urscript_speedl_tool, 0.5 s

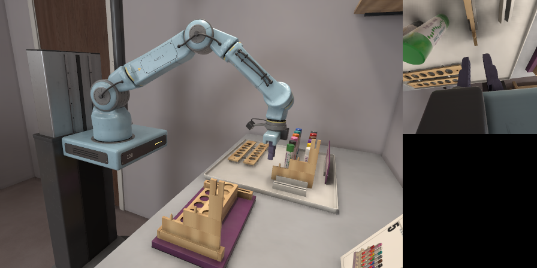R 255 290 774, 1 100 0, -46 0 -89, 22. Base. Camera 382, 1 28 96, 100 -4 0

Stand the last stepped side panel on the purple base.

speedl(in_tool([0.026, 0.003, 0.013, -0.01, -0.02, 0.00]), a=5)
rq_move(177)
set_base([0.000, 0.000, 0.000])
